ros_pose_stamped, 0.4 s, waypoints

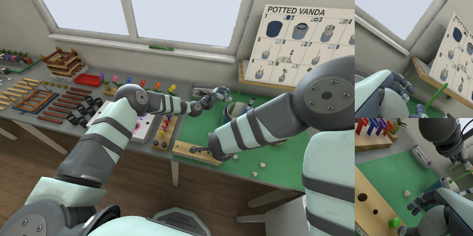R 441 -51 886, 0 -2 -100, 100 -1 0, 30, tips 12 18 104, 20 61 106, 5 61 106, -8 34 55. L 671 -98 999, 22 -97 -5, -97 -22 5, 13, tips 14 -21 91, 14 -58 92, 5 -37 62, -8 -34 55. Base. Head 15 51. Camera 129 19 1445, 60 16 -78, 25 -97 0
right_pose: {position: {x: 0.4413, y: -0.0514, z: 0.8857}, orientation: {x: 0.712, y: 0.702, z: -0.004, w: 0.007}}
right_gripper: {position: 0.0302}
right_thumb: {thumb_x: 0.0122, thumb_y: 0.0181, thumb_z: 0.1043}
right_index: {index_x: 0.0196, index_y: 0.0606, index_z: 0.1056}
right_middle: {middle_x: 0.0048, middle_y: 0.0612, middle_z: 0.1057}
right_ring: {ring_x: -0.0081, ring_y: 0.0336, ring_z: 0.0554}
left_pose: {position: {x: 0.6715, y: -0.0982, z: 0.9992}, orientation: {x: 0.576, y: -0.438, z: 0.530, w: 0.443}}
left_gripper: {position: 0.0134}
left_thumb: {thumb_x: 0.0140, thumb_y: -0.0210, thumb_z: 0.0908}
left_index: {index_x: 0.0141, index_y: -0.0576, index_z: 0.0917}
left_middle: {middle_x: 0.0054, middle_y: -0.0365, middle_z: 0.0624}
left_ring: {ring_x: -0.0081, ring_y: -0.0338, ring_z: 0.0553}
base: {forward: 0.0000, left: 0.0000, turn_left: 0.000}
head: {pan: 0.255, tilt: 0.895}

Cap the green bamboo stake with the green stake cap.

right_pose: {position: {x: 0.4385, y: -0.0511, z: 0.8502}, orientation: {x: 0.712, y: 0.702, z: -0.004, w: 0.007}}
right_gripper: {position: 0.0296}
right_thumb: {thumb_x: 0.0123, thumb_y: 0.0181, thumb_z: 0.1043}
right_index: {index_x: 0.0197, index_y: 0.0602, index_z: 0.1056}
right_middle: {middle_x: 0.0047, middle_y: 0.0620, middle_z: 0.1053}
right_ring: {ring_x: -0.0081, ring_y: 0.0336, ring_z: 0.0553}
left_pose: {position: {x: 0.6717, y: -0.0978, z: 0.9993}, orientation: {x: 0.576, y: -0.438, z: 0.530, w: 0.442}}
left_thumb: {thumb_x: 0.0141, thumb_y: -0.0212, thumb_z: 0.0908}
left_index: {index_x: 0.0140, index_y: -0.0576, index_z: 0.0916}
left_middle: {middle_x: 0.0054, middle_y: -0.0366, middle_z: 0.0619}
left_ring: {ring_x: -0.0081, ring_y: -0.0338, ring_z: 0.0546}
base: {forward: 0.0001, left: -0.0001, turn_left: 0.000}
